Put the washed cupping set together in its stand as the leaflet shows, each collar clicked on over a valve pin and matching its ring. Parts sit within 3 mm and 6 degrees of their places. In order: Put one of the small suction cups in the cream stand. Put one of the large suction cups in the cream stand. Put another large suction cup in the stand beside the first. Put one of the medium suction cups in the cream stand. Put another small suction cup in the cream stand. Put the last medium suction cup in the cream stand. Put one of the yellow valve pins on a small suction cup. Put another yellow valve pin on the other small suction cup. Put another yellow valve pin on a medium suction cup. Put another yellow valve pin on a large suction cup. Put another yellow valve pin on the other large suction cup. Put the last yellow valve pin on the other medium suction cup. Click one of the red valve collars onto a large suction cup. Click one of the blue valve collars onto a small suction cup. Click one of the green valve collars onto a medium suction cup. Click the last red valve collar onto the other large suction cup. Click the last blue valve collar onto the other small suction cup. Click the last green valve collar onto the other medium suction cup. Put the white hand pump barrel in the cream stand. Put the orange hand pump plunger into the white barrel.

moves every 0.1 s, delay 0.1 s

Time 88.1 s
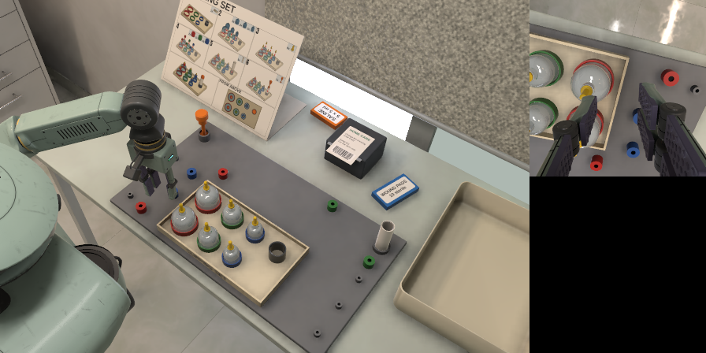C550 R442722429500600500410500543039e360692418

R461531522e470512467
R471541516e477509471
R483542509e484509480
R491535504e490510490
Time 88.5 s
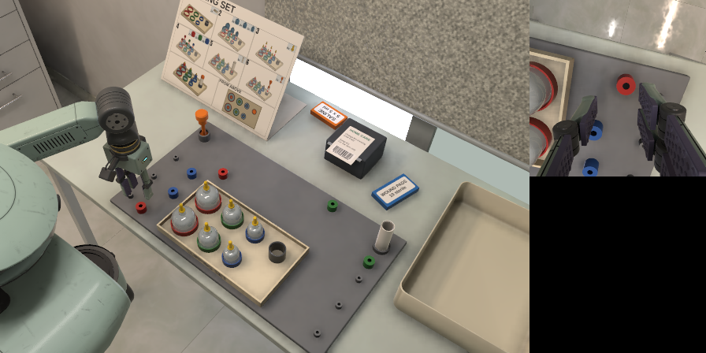C550 R427736437500600499410500543039e347696403

R497523501e495510498
R500511501e497505500
Re499501500
hold
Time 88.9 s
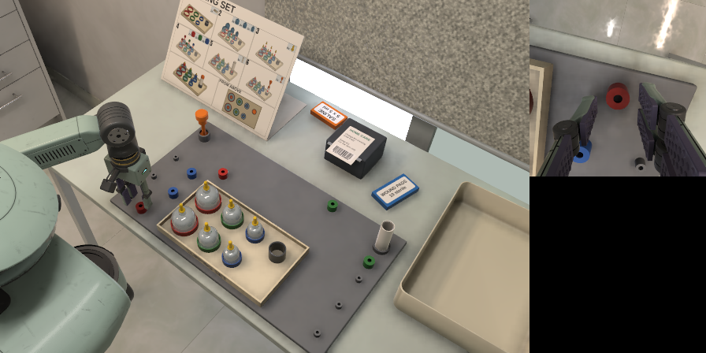C550 R426744437500600500410500543039e345699401

R500500500
R500504500
R500511500
R500515500
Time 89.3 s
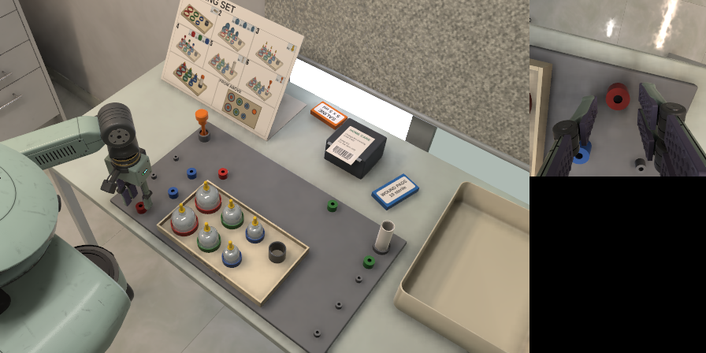C550 R426745437500600500410500543039e345699401

R500514500
R500510500500500500474
R500505499
R500502500
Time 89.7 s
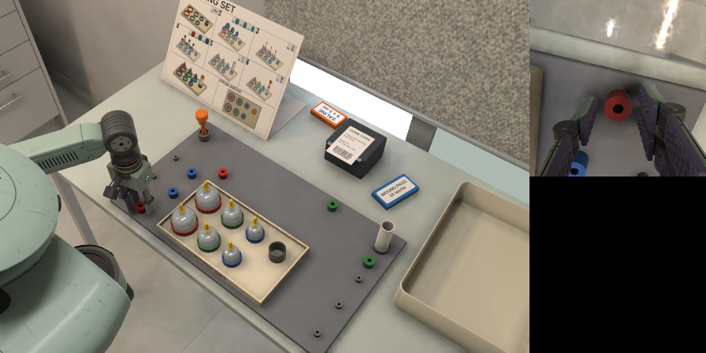C550 R426750437500600500410500543037e344702402

hold
hold
hold
hold
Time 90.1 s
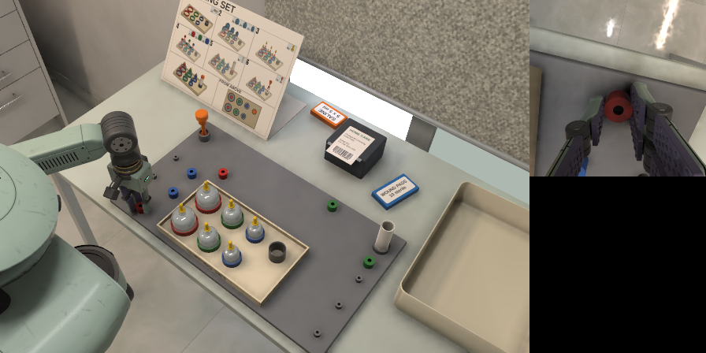C550 R426750437500600500410500543023e344702402

hold
R500490499
R501478499
R505466498e506481500
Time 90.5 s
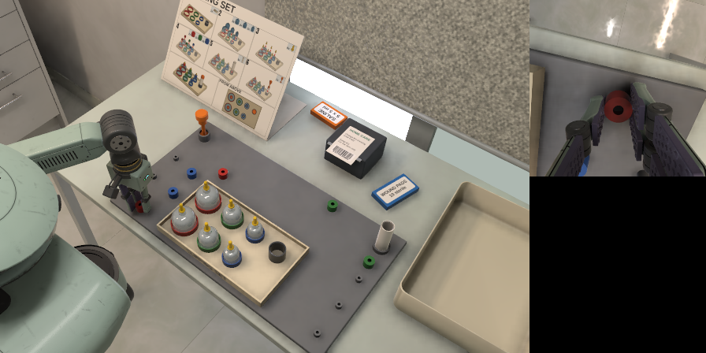C550 R426748437500600500410500543023e344702402

R510459496e510475502
R517458492e515472506
R525462488e519475513
R533470484e524482523
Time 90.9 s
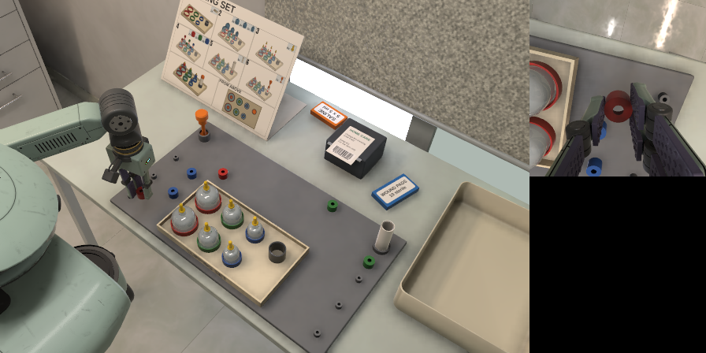C550 R431731435500600500410500543023e348692402

R538479482e528493533
R541487481e531496536
R540493481e532499535
R531501485e525500525
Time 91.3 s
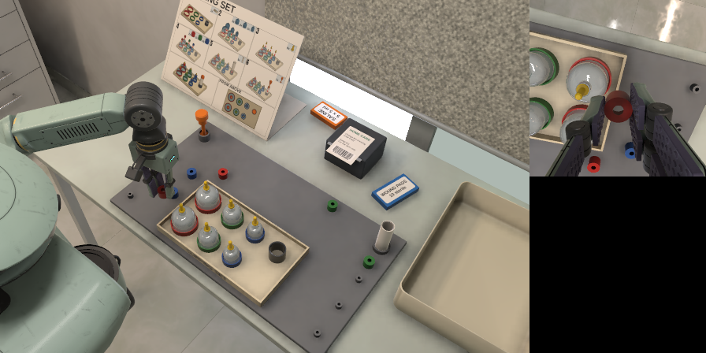C550 R447723428499600500410499543023e359687414

R519507491
R509506496
hold
R500501500500500499500
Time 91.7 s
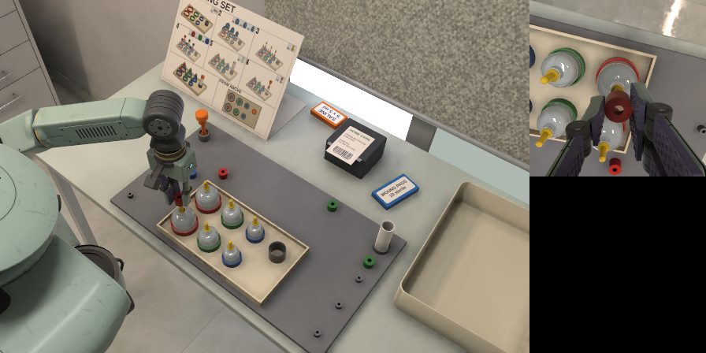C550 R454725424499600500410499543023e367686421

hold
R500501500
R500505500
R500510499
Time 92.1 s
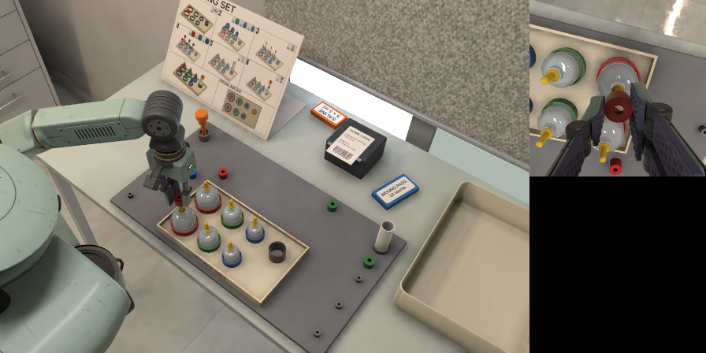C550 R454725424500600500410500543023e366687421

R500512500
R500511500
R500510500
R500511500
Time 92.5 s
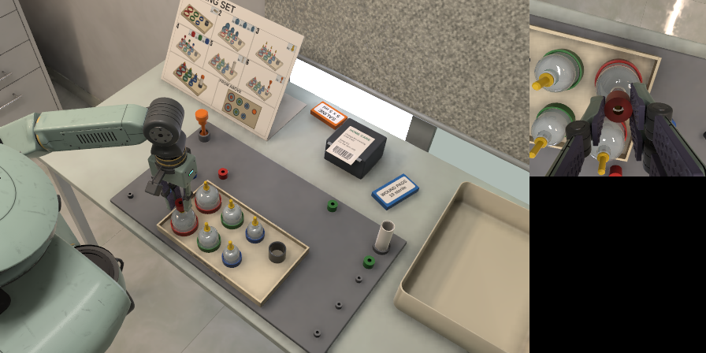C550 R454730424500600500410500543023e366689422

R500512500
R500512500
R500511500
R500510500
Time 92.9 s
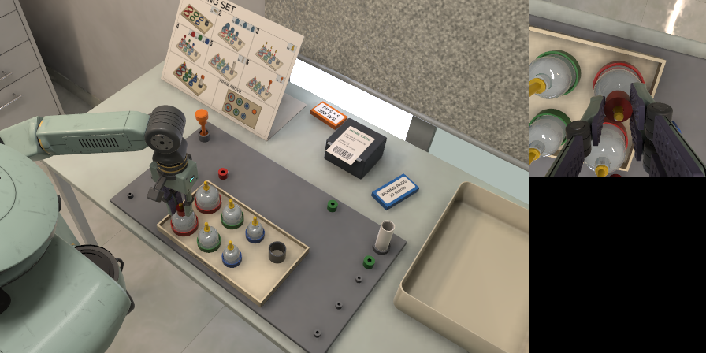C550 R454734424500600500410500543023e365691423

R500510500
R500512500
Re498501499
hold
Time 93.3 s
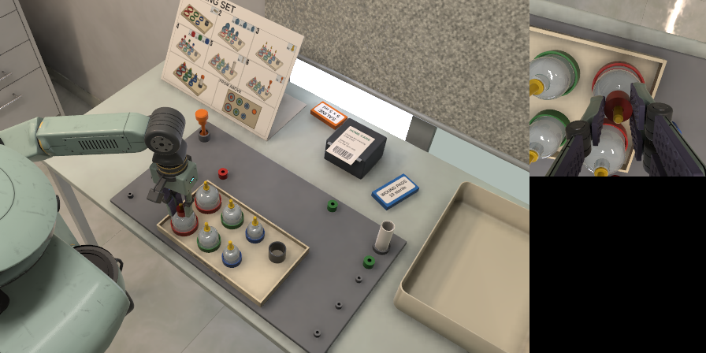C550 R454735424500600501410500543024e365692423

hold
hold
R500505500
R500501500
R500498500
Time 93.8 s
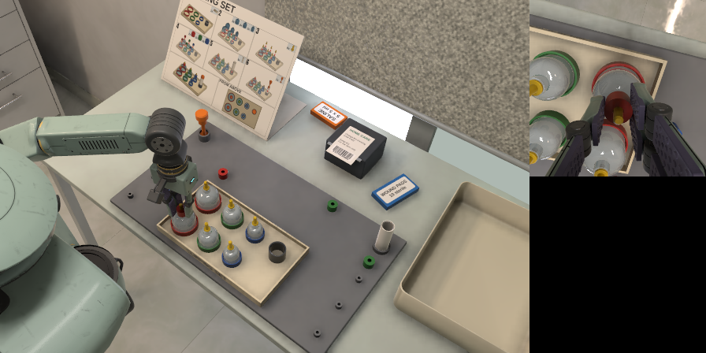C550 R454735424500600500410500543023e365691423

R500496500
R500496500
hold
hold
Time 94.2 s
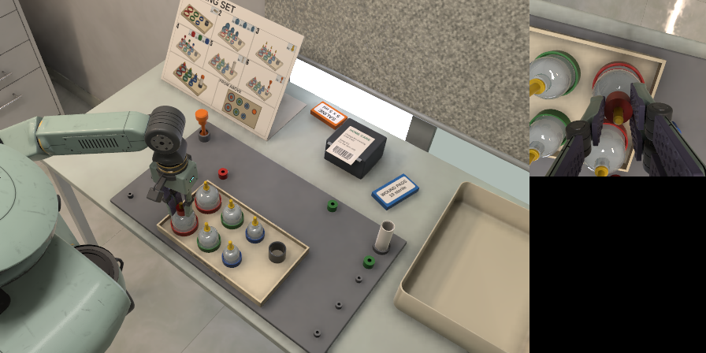C550 R454734424500600500410500543023e365691423

R500502500
R500504500500500500512
R500504500
hold
hold
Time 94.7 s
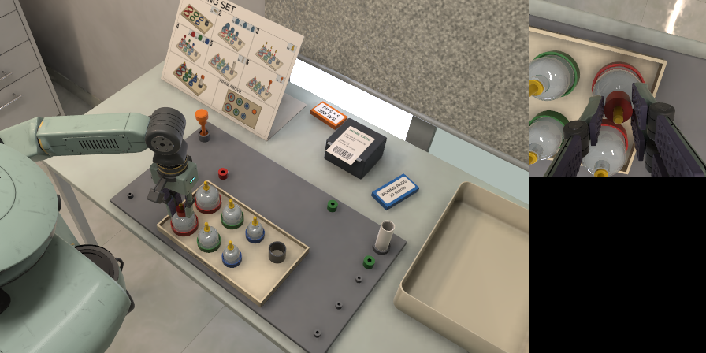C550 R454735424500600500410500543029e365691423

R500498500
R500489501
R499479503500500500504
R495470511
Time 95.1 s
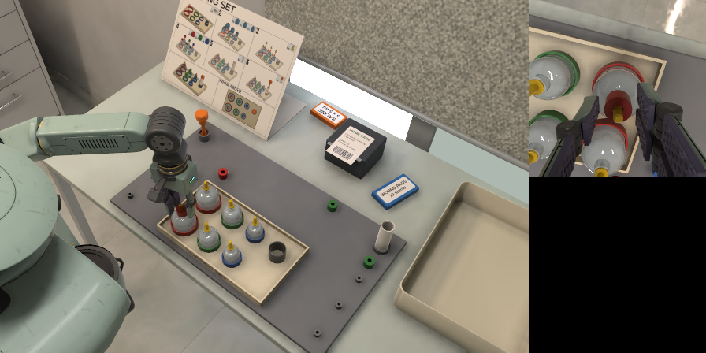C550 R454734424500600500410500543035e365691423

R491469521e500493495
R487481533e496500497
R484499540e494511501
R484516541e492518503
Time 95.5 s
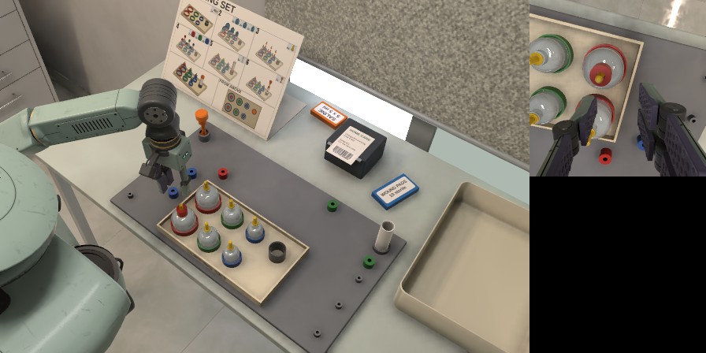C550 R450723432500600500410501543039e365689421

R486528537e491520502
R490537525e490509495
R494541515e490505493
R497535507
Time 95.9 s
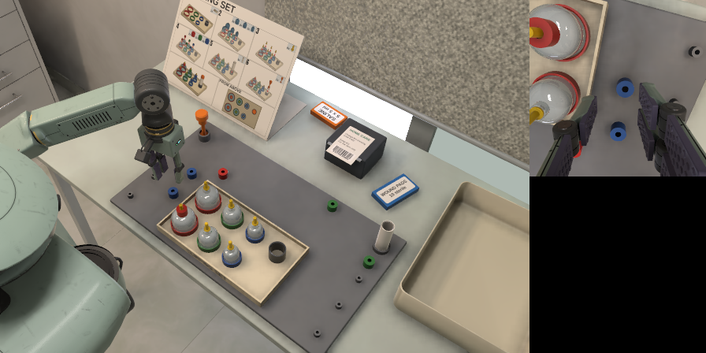C550 R445733447500600499410501543039e361695421

R499526503
R500514501
hold
hold
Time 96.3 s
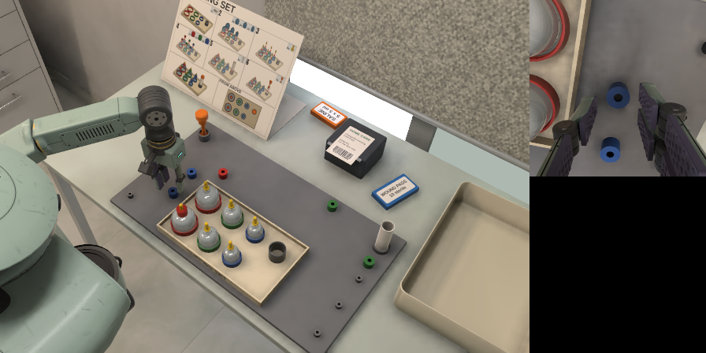C550 R444744449500600500410500543039e359699421

hold
R500507500
R500514500
R500516500
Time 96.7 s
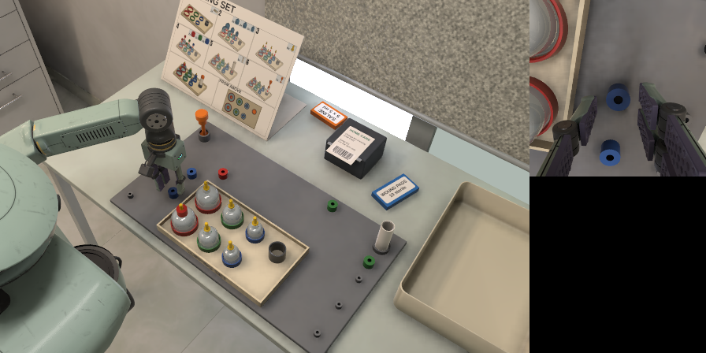C550 R444746449500600500410500543039e359699421

R500512500500500500474
R500508500
R500504500
hold
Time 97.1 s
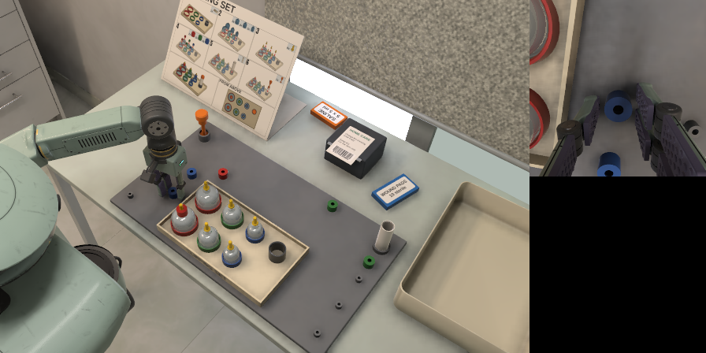C550 R444750449500600500410500543031e359702422

hold
hold
hold
hold
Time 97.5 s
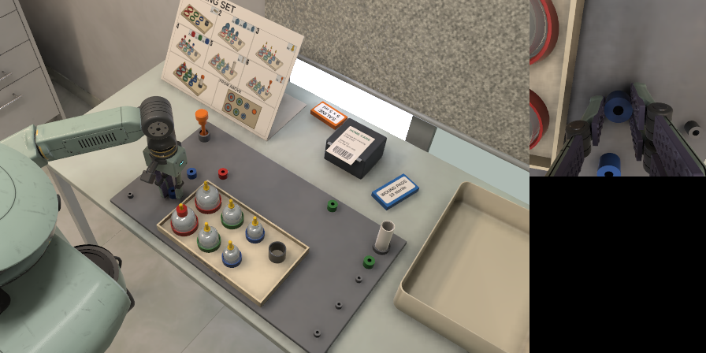C550 R444750449500600500410500543023e358702422

R500487500
R501472499
R505458497
R510452494e513472499
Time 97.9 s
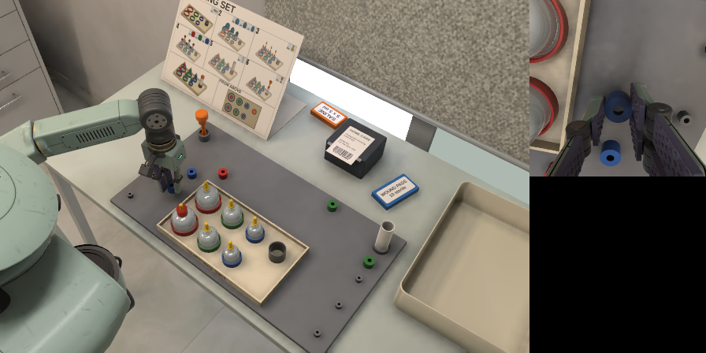C550 R444743448500600500410500543023e359699421

R517451489
R526455483
R537469477e532481515
R544483473e538490522
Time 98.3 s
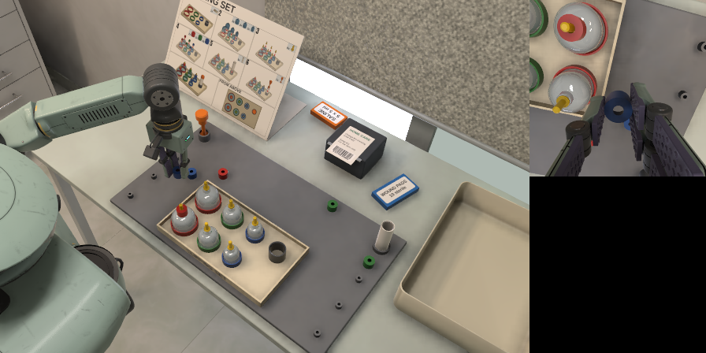C550 R453723443500600500410500543023e366688422

R548495470
R548501470
R549503469e546496521
R549504469e549501522
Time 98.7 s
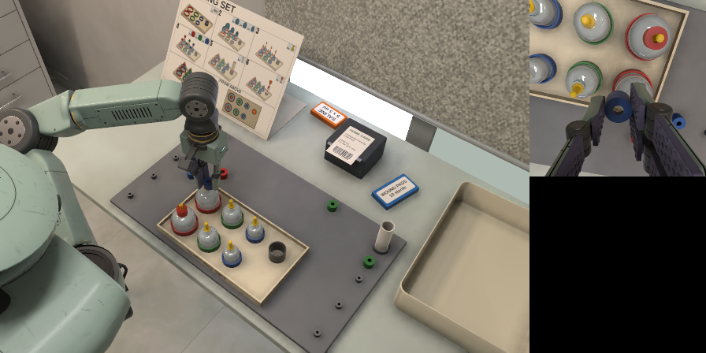C550 R472721431499600500410499543023e383682430

R547506471e552508523
R543508473e548504516
R534512479e536503509
R522514486e524507507
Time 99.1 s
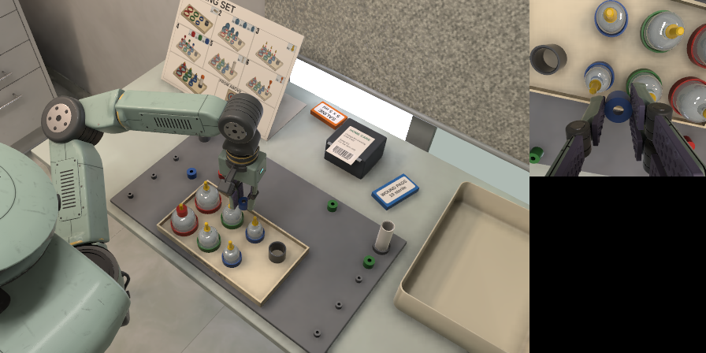C550 R492724419499600500410499543023e404683439

R510510493e512509506
R503504498e504505503
Re500502501
hold
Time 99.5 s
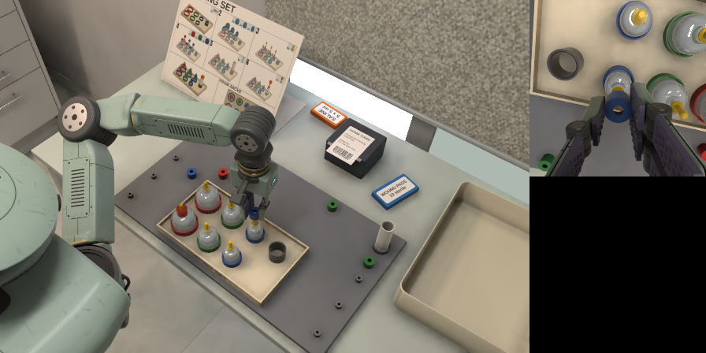C550 R496727417500600500410500543023e411685441

R500501501
R500506500
R500511500
R500512500
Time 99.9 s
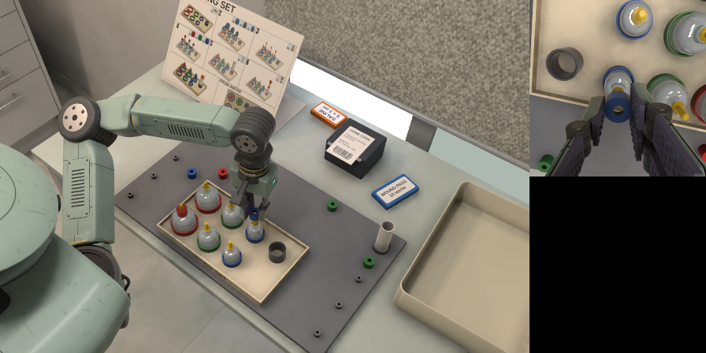C550 R496729417500600500410500543023e411686441

R500510501
R500510500
R500511500
R500512500
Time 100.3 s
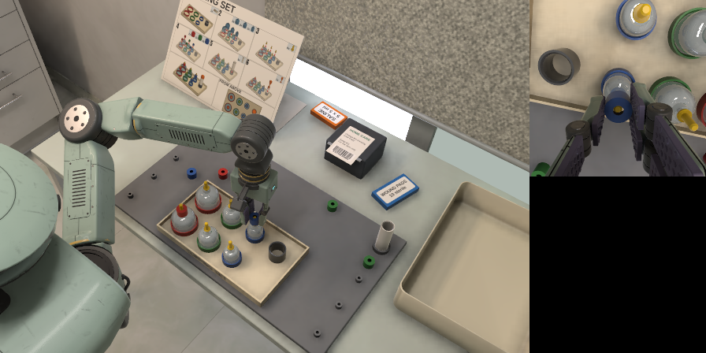C550 R496733417500600500410500543023e410688442

R500512500
R500511500
R500510500
R500510500
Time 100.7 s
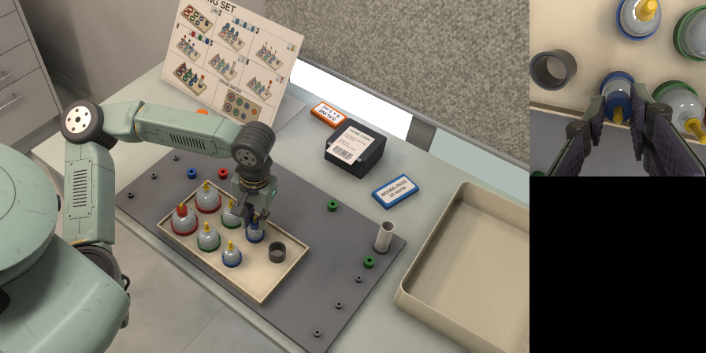C550 R496737417500600500410500543023e410690443

R500512500
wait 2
R500506500
R500502500
R500498500
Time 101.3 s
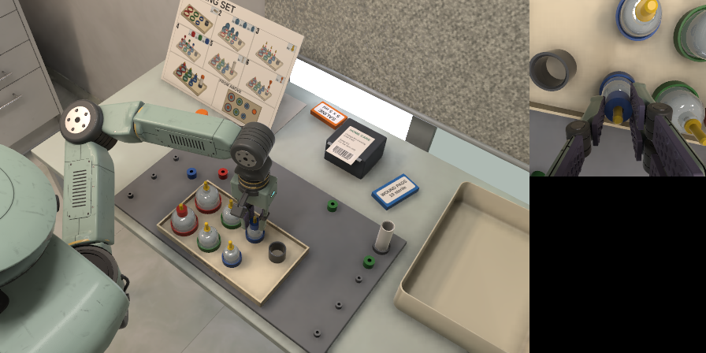C550 R496737417500600500410500543023e410690443

R500496500
R500495500
hold
hold
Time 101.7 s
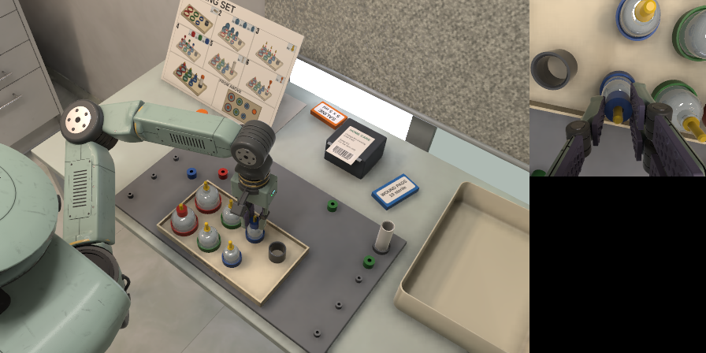C550 R496736417500600500410500543023e410690443

hold
R500503500
R500505500500500500512
R500504500
hold
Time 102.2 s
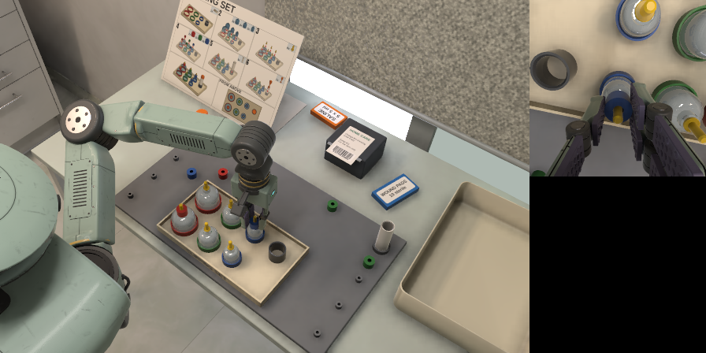C550 R496737417500600500410500543024e410690443

hold
R500498500
R501489501
R504477502500500500504
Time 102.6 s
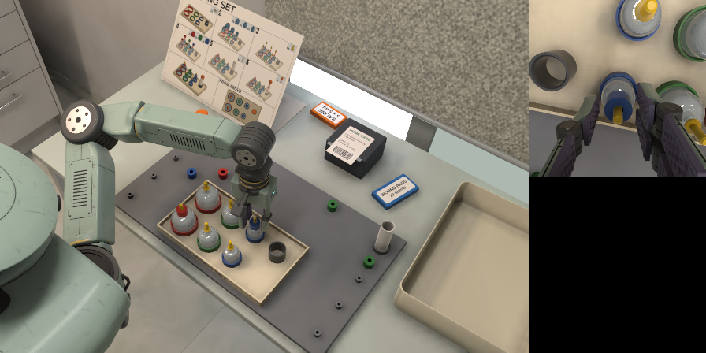C550 R496737417500600500410500543035e410690443

R515469506
R527470512
R537485517e533490496
R543502520
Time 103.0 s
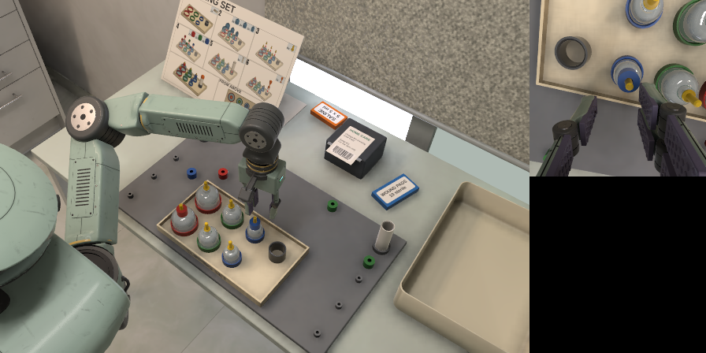C550 R501726420500600500410500543039e416686441

R547513522
R547519522
R546521521
R546522520
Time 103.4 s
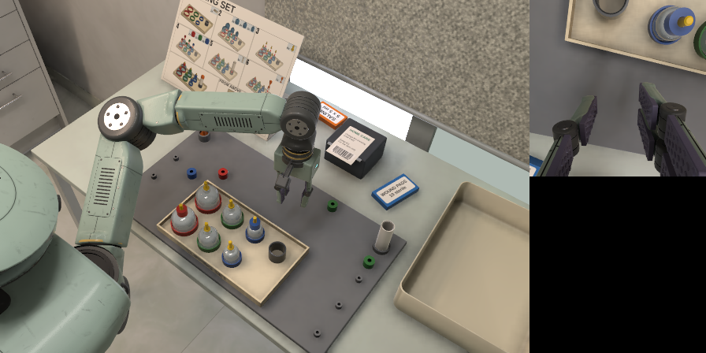C550 R520729428499600499410500543039e433687441

R544523520
R540524519
R529523514
R519521508
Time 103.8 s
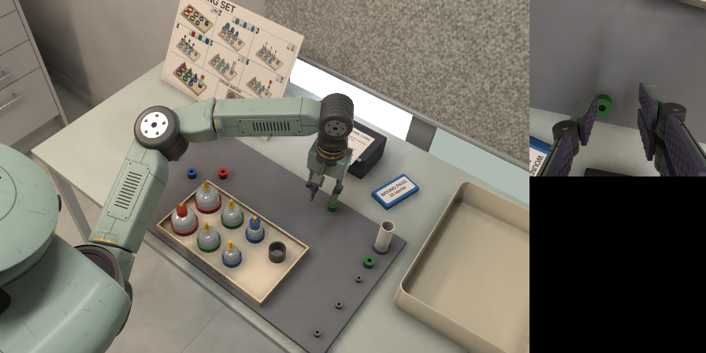C550 R537738437499600499410500543039e449693440

R509513504
hold
hold
R500500500
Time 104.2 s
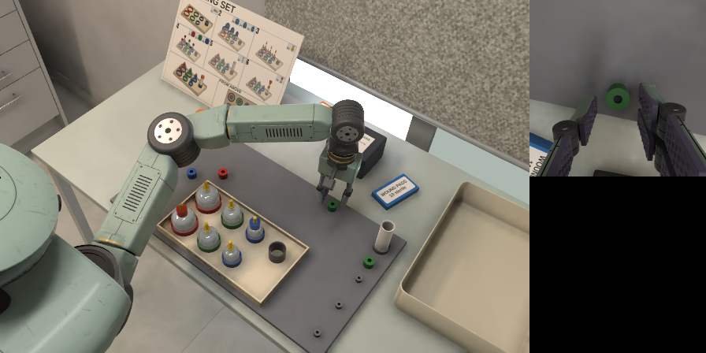C550 R542744439500600500410500543039e453696439

R500502500
R500508500
R500514501
R500515501
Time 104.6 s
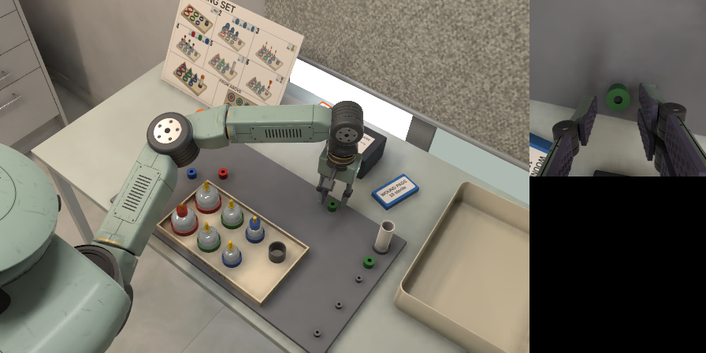C550 R542745439500600500410500543039e453697440

R500513500500500500474
R500508500
hold
R500501500
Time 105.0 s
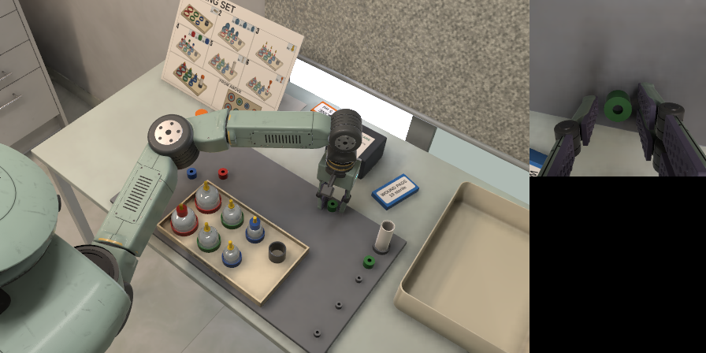C550 R542750439500600500410500543034e453699441

hold
hold
hold
hold
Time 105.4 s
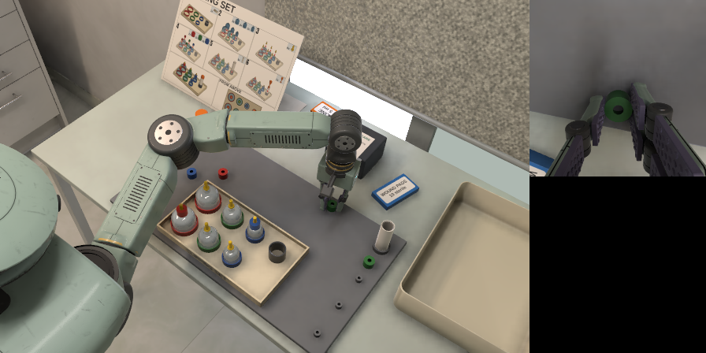C550 R542750439500600500410500543023e453699441

R499489500
R496477499
R487466498
R477463496
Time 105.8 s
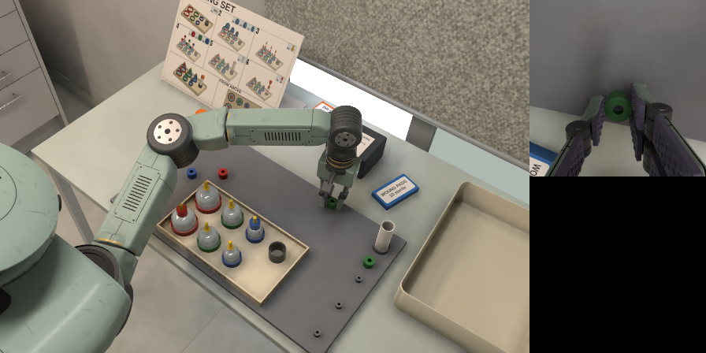C550 R542746439500600500410500543023e452697440

R466467494
R457474492
R452481492
R451486492
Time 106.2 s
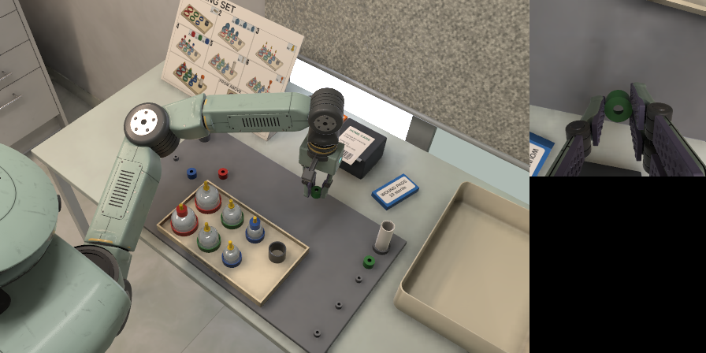C550 R529732436501600501410500543023e440690441

R450489491e454490501
R449490491
R450489492
R450490492
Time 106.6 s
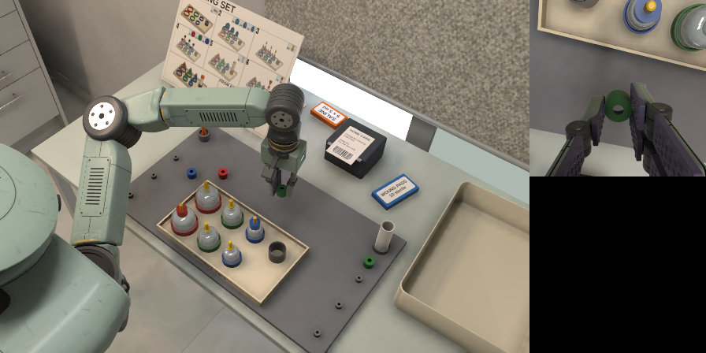C550 R508727433501600501410501543023e420686442

R450492491
R453496492
R465502494
R477507496
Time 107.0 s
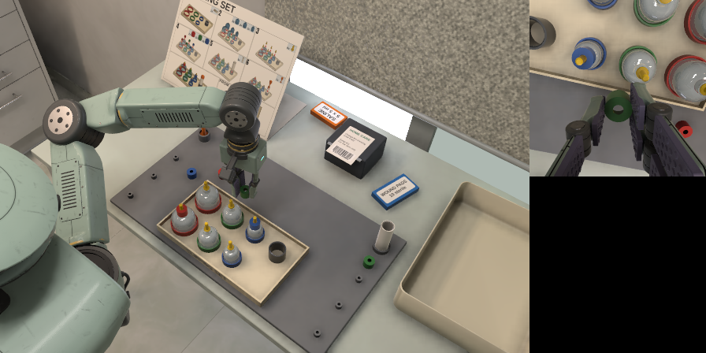C550 R488724429501600501410501543023e401687440

R489507498
R496503499
hold
hold
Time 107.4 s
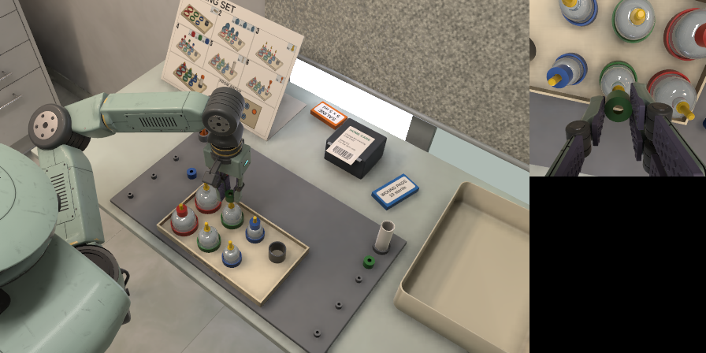C550 R482726428500600500410500543023e395689439

R500505500
R500511500
R500513500
R500510500
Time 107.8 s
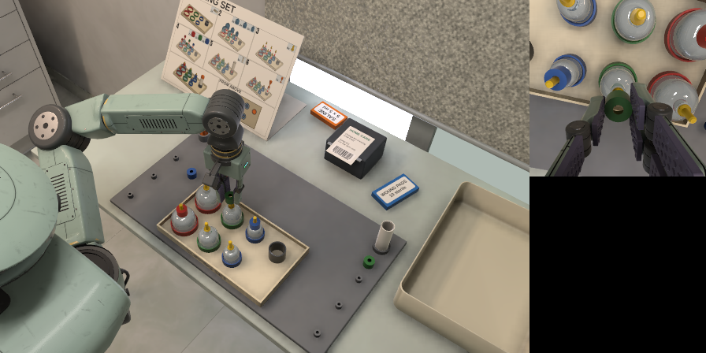C550 R482728428500600500410500543023e395690439

R500510501
R500511501
R500512500
R500512499
